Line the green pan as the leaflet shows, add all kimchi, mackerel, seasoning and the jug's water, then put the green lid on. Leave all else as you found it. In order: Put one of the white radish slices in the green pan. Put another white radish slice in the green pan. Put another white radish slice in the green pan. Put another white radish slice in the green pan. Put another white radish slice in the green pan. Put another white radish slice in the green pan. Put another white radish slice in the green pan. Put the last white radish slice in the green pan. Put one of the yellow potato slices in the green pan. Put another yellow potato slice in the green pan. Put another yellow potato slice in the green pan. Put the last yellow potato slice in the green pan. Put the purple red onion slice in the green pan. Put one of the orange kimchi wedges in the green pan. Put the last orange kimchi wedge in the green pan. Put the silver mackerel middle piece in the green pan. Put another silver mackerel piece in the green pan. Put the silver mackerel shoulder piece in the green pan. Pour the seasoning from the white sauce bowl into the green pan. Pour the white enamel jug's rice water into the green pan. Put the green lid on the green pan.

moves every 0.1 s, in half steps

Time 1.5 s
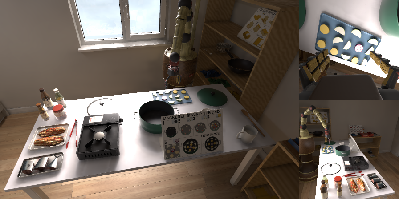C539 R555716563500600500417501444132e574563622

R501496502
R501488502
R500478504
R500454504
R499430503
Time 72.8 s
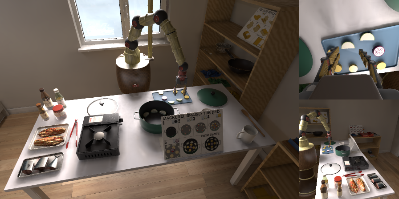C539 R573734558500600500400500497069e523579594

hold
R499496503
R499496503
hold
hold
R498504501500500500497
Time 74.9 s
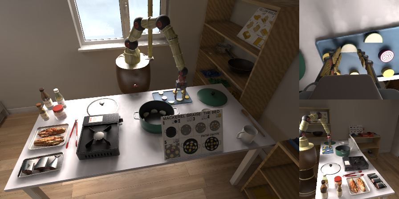C539 R574746558499600500400499496057e528587591

hold
R499496503499500498496
Re512502489
hold
R498498501
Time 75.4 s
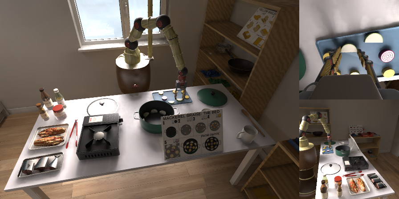C539 R574746558500600500400500496057e529587590

hold
hold
hold
R496486500
R495472498
R490454485500496500500
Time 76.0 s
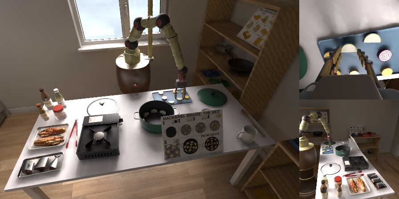C539 R573743557500600500400500496056e527585591

R482442469501490502500
R473438449501482502500
R468442433500476500500
R464442422500474500500
R461444421501474502500
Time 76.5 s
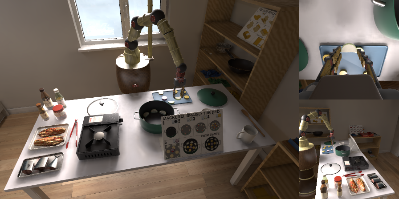C539 R565727540500600501403501476056e517577587

R461444421498472501500
R461444421498472501500
R460448419498472501500
R460456415498472501500
R458470414498472501500
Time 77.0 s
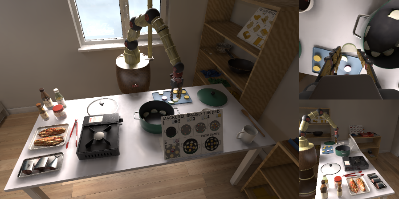C539 R555714517501600500413501451056e508574580

R456482410498472501500
R456492410498472501500
R457494408498474501500
R455496409498474501500
R455496409498472501500
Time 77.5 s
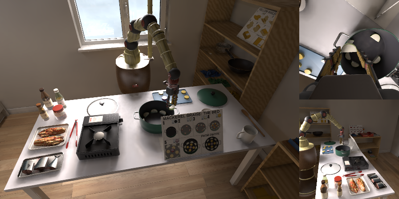C539 R543713492500600501429501430056e502580567

R459496416498474501500
R463496424497478499500
R472496447497484499500
R481496467497490499500
R491496487
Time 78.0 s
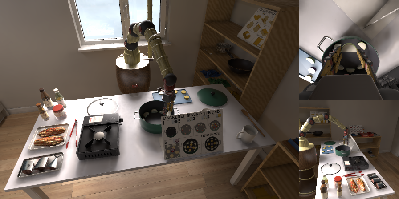C539 R536713476500600500441501419056e498588558

R496496497498498501500
hold
hold
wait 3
R497496504
hold
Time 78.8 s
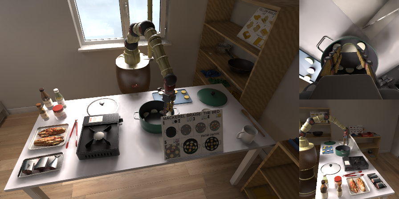C539 R536713476500600500442500419056e498588558

hold
hold
R498504501
R498518501
R500542500
R500560500
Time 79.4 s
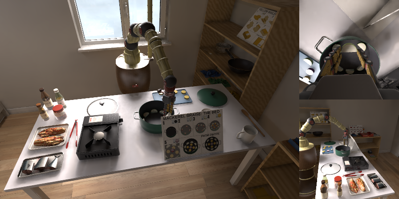C539 R536718476500600500442500419056e499591556

R500574500
R498578501
R497574504
R497564504
R498550501
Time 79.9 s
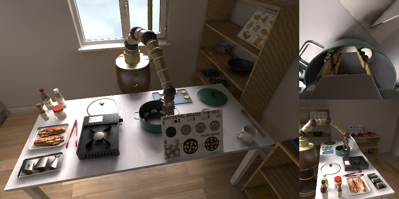C539 R536739476500600500442500419056e501604551

R498538501499500498500
R498522501
R497510504499500498510
R498500501500500500507
R498496501500500500500
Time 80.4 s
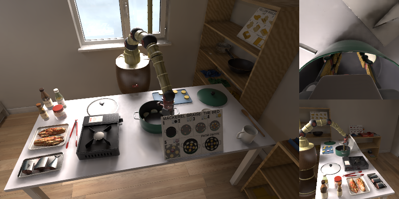C539 R536746476500600500442500419056e502608549

R498496501
hold
hold
hold
hold
R499490503
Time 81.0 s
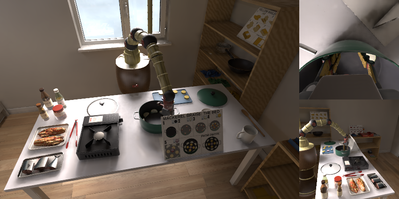C539 R536746476500600500442500419063e502608549

R499480503
R498456501
R498434501
R499408503
R499396507500502500513
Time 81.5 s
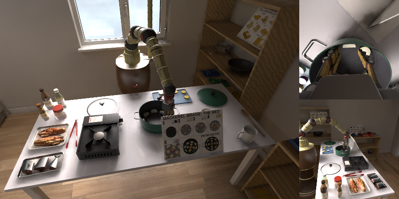C539 R537730476500600500441500419063e500599553

R503398519500506500500
R505418540501512502500
R514446570501522502500
R520470595501532502500
R523488610502536499500
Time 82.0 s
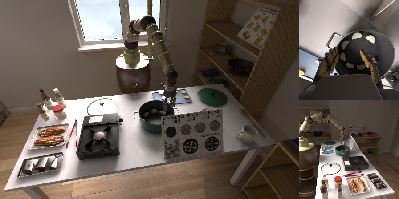C539 R541715493500600499427499432076e500582565

R524494616502538499500
R523498619502540499500
R524498616502540499500
R522510612502538499500
R522524608502538499500
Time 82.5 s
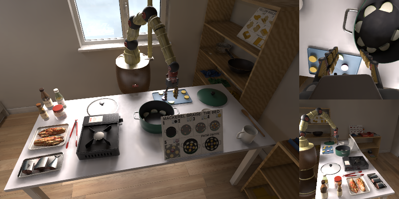C539 R547716524500600499407499463076e503571581

R521544602503540501500
R519558594502540499500
R516566584502536499500
R513560572502532499500
R509544552501524497500
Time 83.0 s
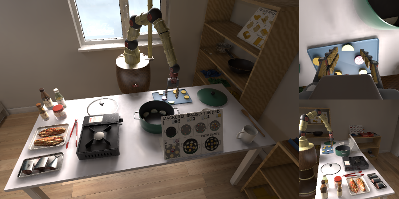C539 R553733546499600499400499497076e512575587

R506526533501514497500
R499510516
R498500505
hold
hold
hold
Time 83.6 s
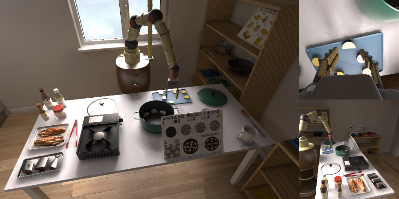C539 R553735549499600500400499500076e514577588

hold
R498504501
R498512501
R497522504
R499530503501498497500
R498534501
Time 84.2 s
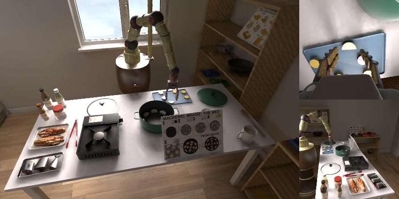C539 R553740549500600500400500500076e516580586

R498530501500498500500
R497520504
R497510504
R498500501499500498500
hold
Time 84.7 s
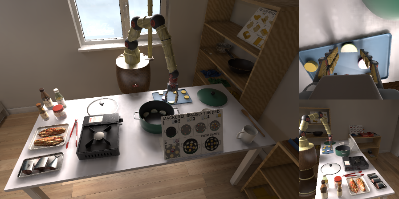C539 R553746549500600501400500499076e518584584

hold
R498498501500500500478
hold
R498496501
hold
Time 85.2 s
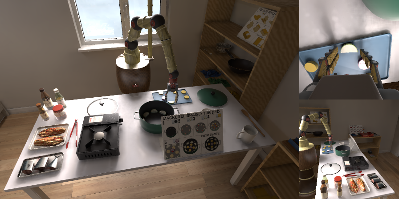C539 R553746549500600501400500499076e518584584

hold
hold
hold
hold
hold
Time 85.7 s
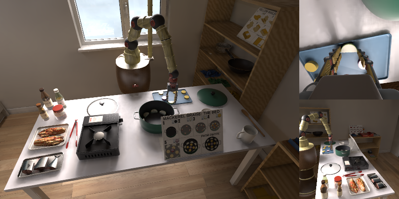C539 R553746549500600500400500499057e517584584

hold
R498496501499500498497
hold
R496498502500500500500
hold
R499498503
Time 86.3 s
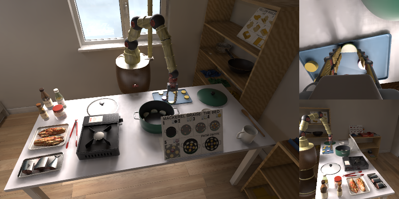C539 R553746549500600500400500499056e517584584

hold
hold
hold
R498486501
R495472498
R490450489499504498500
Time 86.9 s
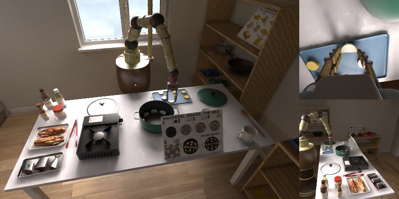C539 R553742548500600500400500499056e516582584

R484434481500506500500
R476424467500510500500
R470420455500514500500
R466420448500518500500
R463424445499518503500
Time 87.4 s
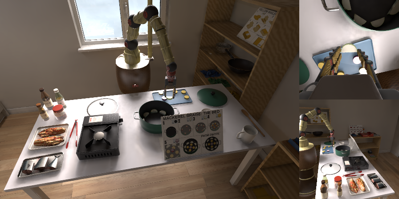C539 R546722537501600500401501512056e505570587

R458434441499518503500
R455448435501518502500
R451470426500518500500
R447486419498518501500
R443494417499518503500
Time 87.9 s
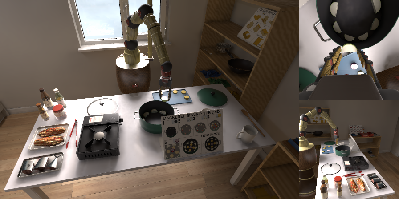C539 R533713517500600500404500528056e496568582

R444494414498518501500
R443496417498518501500
R442496418498518501500
R442496415498516501500
R442498415498516501500
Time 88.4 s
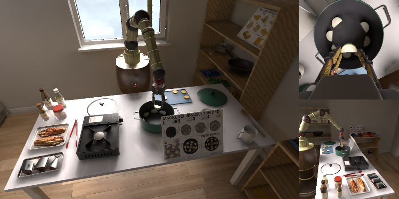C539 R518713494500600500410500544056e489574569

R442498415498518501500
R444496419498518501500
R447496424498516501500
R453496432497514499500
R466496452497510499500
